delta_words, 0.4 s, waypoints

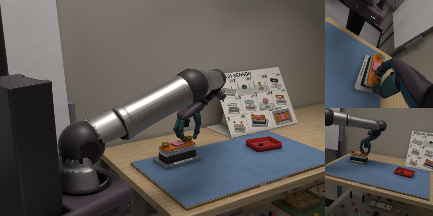R 93 470 1318, 0 100 0, -94 0 -34, 32, tips 15 24 125, 24 70 126, 6 71 125, -10 40 66, -22 39 59. Base. Camera 571, 0 26 96, 100 1 0

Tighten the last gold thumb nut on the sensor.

R right 0 cw 1 close 6t500506500i500494500m501495500r500501499l500500500 B500500500
